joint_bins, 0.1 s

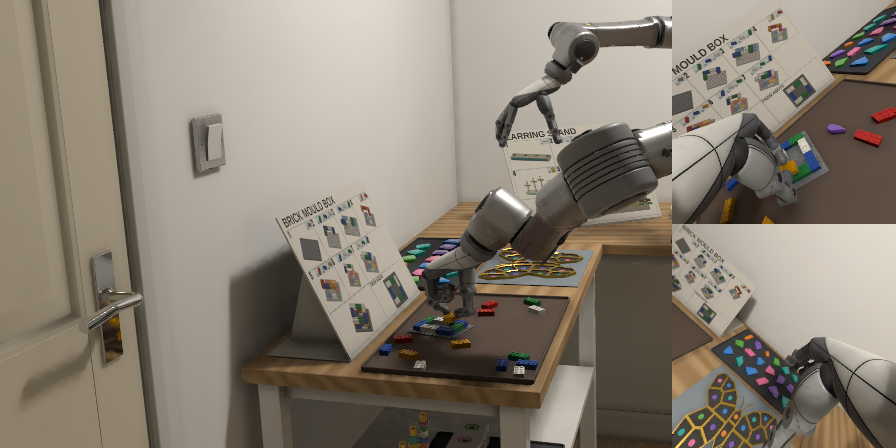R joints 35 103 -27 112 -92 58 -149, 526 -422 296, 0 0 -100, 100 0 0, 104, tips 9 -10 133, 25 112 135, 7 113 135, -11 113 131. L joints 67 50 -93 107 28 -45 82, 658 93 42, 2 -9 -100, -93 35 -5, 2, tips 17 -37 122, 19 -63 123, 7 -47 72, -11 -44 64. Torso joints 722. Camera 469 1637 528, 24 -95 -19, -97 -23 -6

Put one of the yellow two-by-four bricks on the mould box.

128 128 128 128 128 128 128 255 128 128 128 128 128 128 128 128 128 128 128 128 134 126 124 125 141 129 122 0 128 128 128 128 128 128 128 128 128 128 128 128 128
